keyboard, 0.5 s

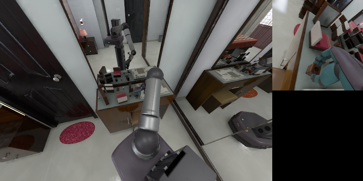R 8 827 652, -1 100 1, -99 -1 10, 23, tips 15 26 125, 24 64 126, 7 64 126, -10 42 56, -22 41 51. Base. Head -38 48. Camera 912, 0 75 66, 100 0 0

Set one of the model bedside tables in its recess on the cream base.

> r60 x15
